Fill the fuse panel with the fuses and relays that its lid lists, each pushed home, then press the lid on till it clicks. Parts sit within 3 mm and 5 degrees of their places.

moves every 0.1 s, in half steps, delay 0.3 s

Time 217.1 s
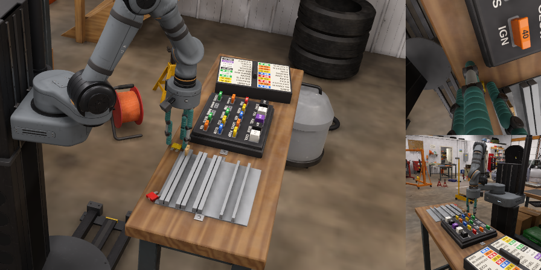C533 R506723585499600499598501518045e474604566

hold
hold
hold
hold
hold
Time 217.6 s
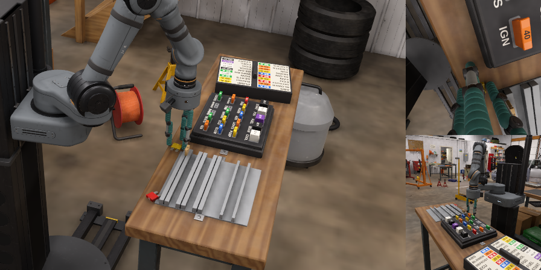C533 R506724585499600499598501518040e474604567

R501478502
R505456511502500499500
R519438540508498498500
R533434574513496496500
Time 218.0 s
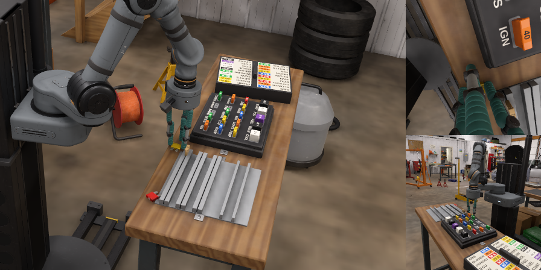C533 R506723585499600499598501518035e474604567

R545446599518496497500
R550464610522496496500
R554476615524496495500
R554482617523496493500
